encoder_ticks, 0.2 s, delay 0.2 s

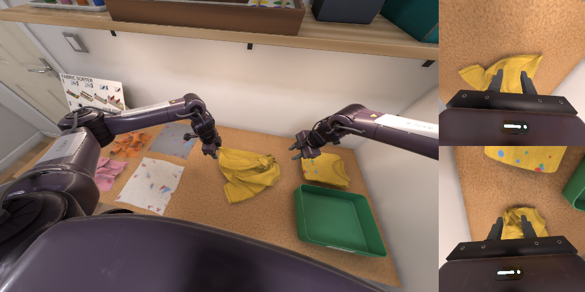R joints 100 40 -125 83 -47 14 26, 577 -219 137, 13 21 -97, -92 -33 -20, 39. L joints 68 43 -80 98 -73 -15 56, 494 134 128, 11 -19 -98, 99 13 9, 38. Torso joints 791. Base. Camera 128 18 712, 57 15 -81, 26 -97 0
3184,2504,622,2993,1508,2210,2339,39,2818,2541,1138,3158,1215,1878,2681,38,791,0,0,2048

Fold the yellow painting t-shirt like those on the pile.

3163,2502,620,2960,1522,2243,2128,39,2835,2475,1090,3210,1221,1854,2874,38,790,0,0,2048
